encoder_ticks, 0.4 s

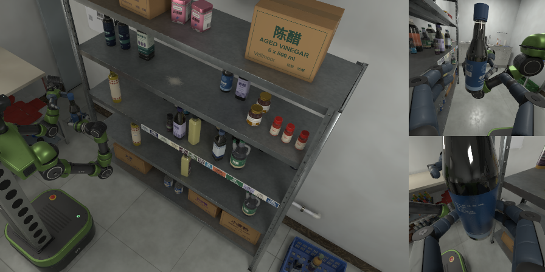R joints 14 40 141 119 -103 102, 411 -74 1023, 43 85 -31, 89 -45 0, 55, tips 0 -37 145, 12 35 147, -12 35 146. L joints 3 43 117 138 -106 77, 425 31 1072, -12 -99 0, -99 12 0, 85, tips 0 51 145, 12 -51 147, -12 -51 147. Torso joints 272. Base. Camera -385 -1367 2442, 59 31 -74, 54 -84 8
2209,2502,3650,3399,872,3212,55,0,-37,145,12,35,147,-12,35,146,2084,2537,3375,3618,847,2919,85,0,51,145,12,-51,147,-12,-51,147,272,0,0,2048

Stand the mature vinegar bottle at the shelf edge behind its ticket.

2210,2503,3651,3400,874,3213,40,0,2,130,12,1,136,-12,1,135,2028,2533,3385,3562,864,2909,85,0,52,145,12,-51,147,-12,-51,147,272,0,0,2048
